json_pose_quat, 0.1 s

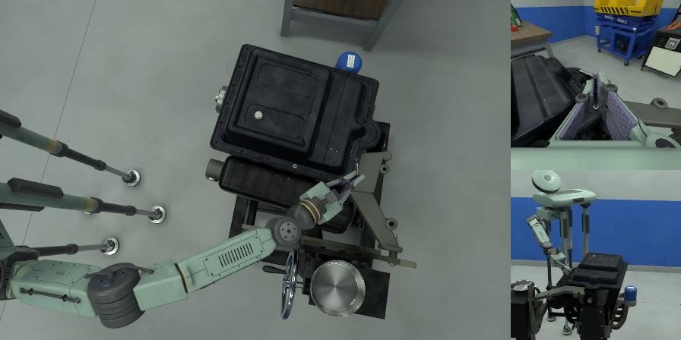R 513 830 1016, -2 95 -31, 100 1 -1, 4. Camera 476 552 1885, -14 9 -99, 56 83 0
{"arm": {"position": [0.513, 0.830, 1.016], "rotation": [0.420, -0.570, -0.575, -0.410], "gripper": 0.004}}

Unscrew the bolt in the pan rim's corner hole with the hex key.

{"arm": {"position": [0.514, 0.831, 1.017], "rotation": [0.444, -0.533, -0.609, -0.384], "gripper": 0.000}}
